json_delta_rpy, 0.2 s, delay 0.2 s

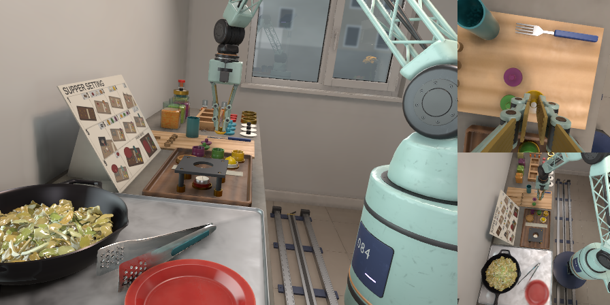R 364 -707 102, 0 -2 -100, -97 24 -1, 13. Base. Camera 596 599 385, -20 -94 -28, -98 18 9

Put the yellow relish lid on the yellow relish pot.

{"arm": {"position": {"x": -11.7, "y": 43.8, "z": -1.0}, "grip": 0.05}}
